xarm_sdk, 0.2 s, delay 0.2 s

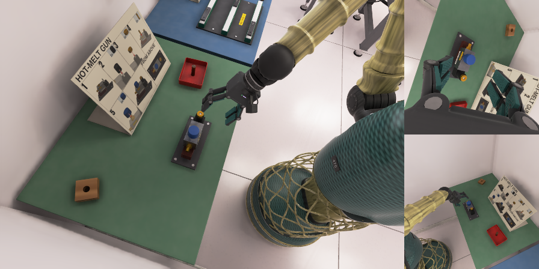R 687 -103 237, 49 9 -87, 86 -18 47, 84. Camera 808 286 825, -11 -46 -88, -99 1 12
arm.set_servo_cartesian([686.7, -103.5, 236.5, 151.4, -9.8, 83.5])
arm.set_gripper_position(641)

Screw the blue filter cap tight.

finish()
